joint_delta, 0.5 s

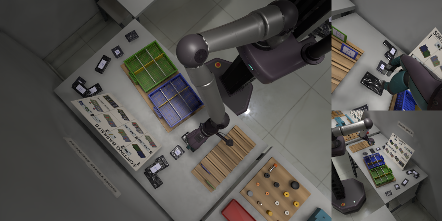R joints 1 79 41 107 36 -52 -57, 466 264 875, 2 0 -100, 96 27 1, 17, tips 15 31 124, 24 63 125, 6 64 125, -10 40 66, -22 39 59. Torso joints 865. Base. Camera 607 217 1972, -7 -15 -99, -89 45 0

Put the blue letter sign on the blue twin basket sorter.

R340555537314634509406499t500500500i500500500m500499501r500500501l501500500 B500500500
